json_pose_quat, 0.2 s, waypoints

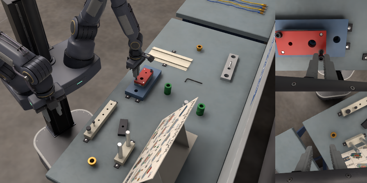R 459 -197 349, 0 0 -100, 2 100 0, 35. L 307 332 107, 0 0 -100, 26 -97 0, 10. Base. Camera 1139 -385 1165, -51 44 -74, 66 75 0
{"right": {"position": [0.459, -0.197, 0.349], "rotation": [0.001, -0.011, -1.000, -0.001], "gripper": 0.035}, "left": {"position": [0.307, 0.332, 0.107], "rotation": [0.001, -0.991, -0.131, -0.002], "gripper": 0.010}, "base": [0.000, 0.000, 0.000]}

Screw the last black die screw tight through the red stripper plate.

{"left": {"position": [0.308, 0.332, 0.091], "gripper": 0.000}}
